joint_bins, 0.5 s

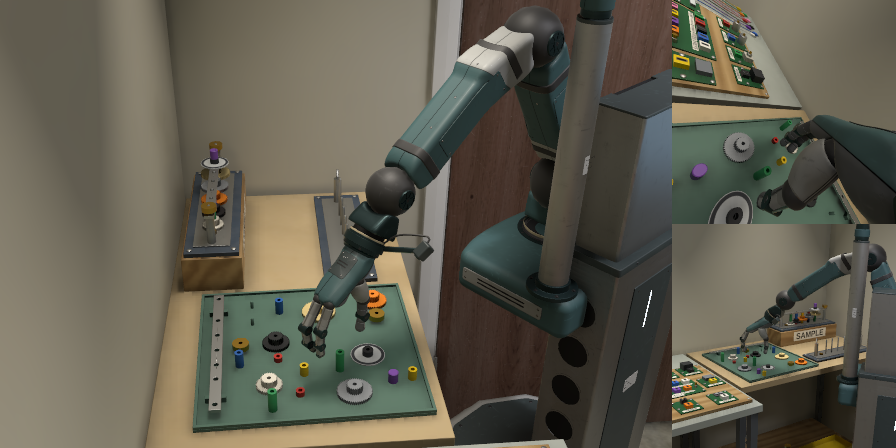R joints -89 19 108 17 0, 59 565 873, 0 0 -100, 2 100 0, 72, tips 15 5 124, 24 92 126, 6 92 125. Torso joints 470. Base. Camera -689 1231 1641, 65 -57 -49, -66 -75 0

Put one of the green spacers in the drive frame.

128 130 129 125 128 84 128 140 128 128 113 128 128 113 128 128 128 128 128
